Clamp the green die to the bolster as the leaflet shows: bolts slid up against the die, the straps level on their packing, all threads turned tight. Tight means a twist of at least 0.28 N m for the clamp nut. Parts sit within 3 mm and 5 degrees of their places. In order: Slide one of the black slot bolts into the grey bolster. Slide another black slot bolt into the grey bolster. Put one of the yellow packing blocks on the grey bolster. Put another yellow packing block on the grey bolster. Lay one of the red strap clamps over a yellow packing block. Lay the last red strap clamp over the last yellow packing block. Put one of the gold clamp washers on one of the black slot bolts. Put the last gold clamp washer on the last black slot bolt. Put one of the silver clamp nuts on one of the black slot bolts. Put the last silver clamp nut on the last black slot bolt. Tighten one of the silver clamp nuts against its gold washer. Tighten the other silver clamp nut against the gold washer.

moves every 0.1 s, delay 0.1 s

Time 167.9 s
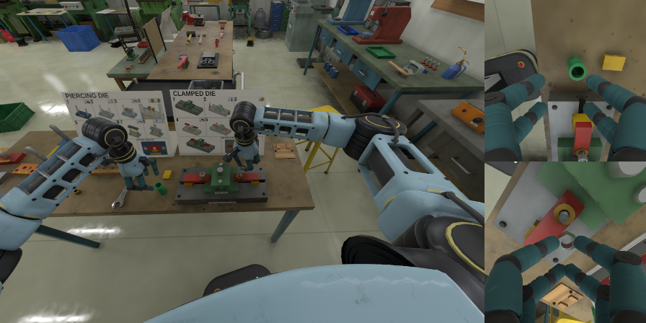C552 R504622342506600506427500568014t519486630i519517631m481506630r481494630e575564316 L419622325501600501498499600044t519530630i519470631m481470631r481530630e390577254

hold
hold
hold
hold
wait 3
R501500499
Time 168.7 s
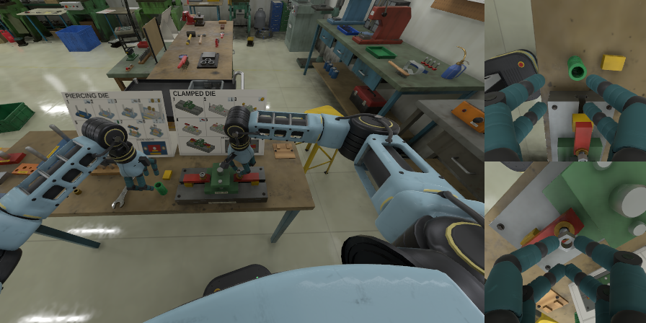C552 R501624339505600507420500560014t519486630i519517631m481506630r481494630e573565316 L419622325501600501498499600044t519530630i519470631m481470631r481530630e390577253

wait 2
R503502499
R504505499
R504508498
R502509498
R501508499
R501507499
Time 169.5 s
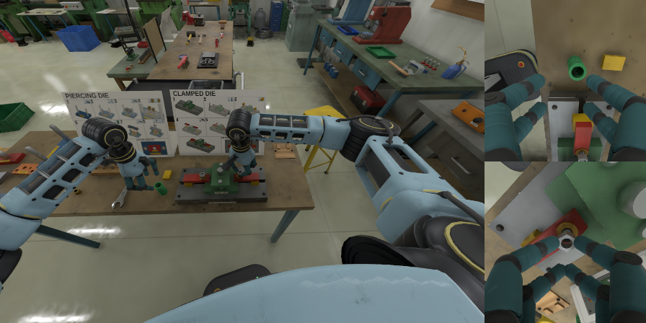C552 R502626339505600507420500560014t519486630i519517631m481506630r481494630e574566316 L419622325501600501498499600044t519530630i519470631m481470631r481530630e390577253

R501505499
hold
hold
L505499500500505500500t500496501i500505501m500504501r500496501
L509499501500512500500
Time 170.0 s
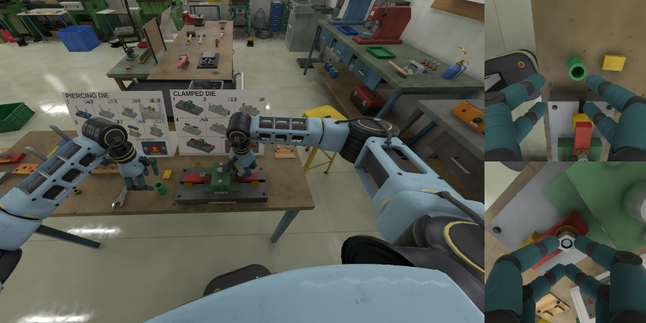C552 R502628339505600507420500560014t519487630i519517631m481506630r481494630e574566316 L419622325501600501498499600044t519530630i519470631m481470631r481530630e390577254

L517498502499523499500t500496500i500505500m500505500r500496500
L525497503499533499500t500495500i500505500m500505500r500495500
L533495504499543498500t500498499i500504499m500503499r500497499
L538495505500550498500t500492498i500513497m500512497r500488497
L541495505499554498500t500497499i500505499m500505499r500496499
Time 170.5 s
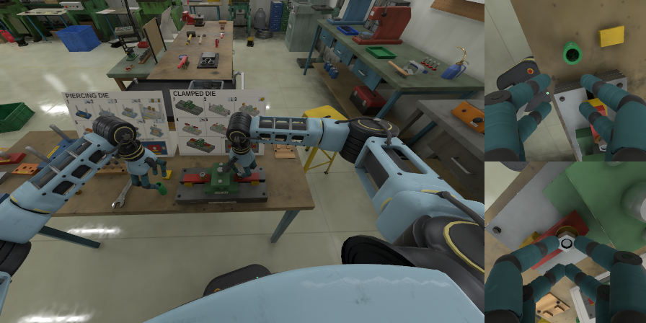C552 R502628339505600507420500560014t519487630i519517631m481506630r481494630e574566316 L426621326502600499533500594031t519524631i519477631m481476631r481524631e393576258

L542495505499555498500t500491498i500513496m500513496r500487496
L542495505498556499500t500502501i500495501m500497501r500503501
L542494506498556499500r500504502
L542494506498556499500
L541495505498555499500
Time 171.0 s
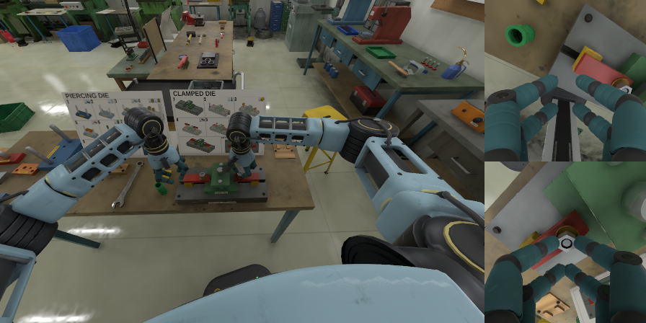C552 R502628339505600507420500560014t519487630i519517631m481506630r481494630e574566315 L443619328502600495591501541022t519520630i519482630m481482630r481518630e401574267

L538495504499551499500m500498501
L534495504499545500500
L526496503500534500500
L518498502500524500500
L510499500500513500500
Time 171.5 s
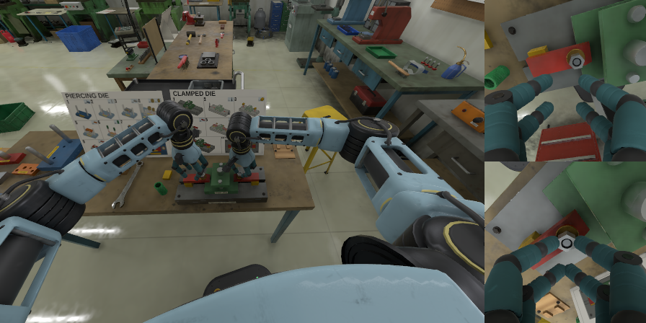C552 R502628339505600507420500560014t519487630i519517631m481506630r481494630e573566315 L459618330497600492596500471027t519522631i519479631m481478631r481521631e411570276

L504499500
L501499499
hold
hold
R502501497500523500500t500503499i500494498m500496498r500504498 L500508499
